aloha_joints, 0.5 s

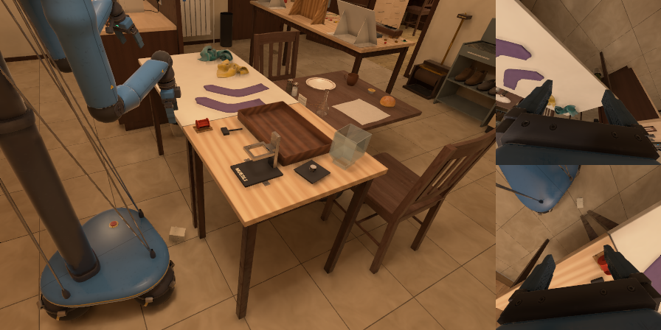R joints -30 -1 103 -4 -98 66, 401 -45 924, 9 -3 -100, 59 81 3, 92. L joints 24 2 129 0 -105 0, 451 382 1092, 38 17 -91, -41 91 0, 94. Torso joints 816. Base. Camera -124 -1047 1555, 55 56 -63, 75 -66 6
[0.422, 0.026, 2.247, -0.001, -1.839, -0.004, 1.00, -0.532, -0.020, 1.801, -0.071, -1.714, 1.147, 0.98, 0.816, 0.000, 0.000, 0.000]

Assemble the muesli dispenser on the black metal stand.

[0.421, 0.026, 2.248, -0.001, -1.840, -0.004, 1.00, -0.741, 0.081, 1.627, -0.005, -1.700, 1.463, 0.98, 0.816, 0.000, 0.000, 0.000]
